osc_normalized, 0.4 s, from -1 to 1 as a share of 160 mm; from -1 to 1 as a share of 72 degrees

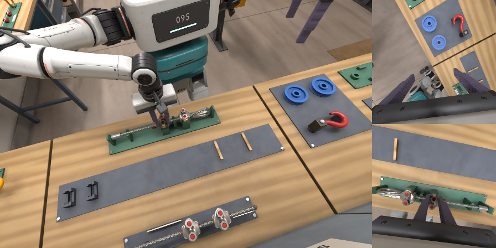R 345 -190 91, 1 0 -100, -11 -99 0, 29. L 326 327 300, 0 0 -100, 88 -47 0, 128. Base. Camera 683 -216 646, -46 16 -87, 42 91 -5

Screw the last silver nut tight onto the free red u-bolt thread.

[-0.001, 0.002, 0.001, -0.002, 0.002, 0.353, 0.80, 0.000, 0.000, 0.000, 0.000, 0.000, 0.000, -1.00, 0.000, 0.000, 0.000]
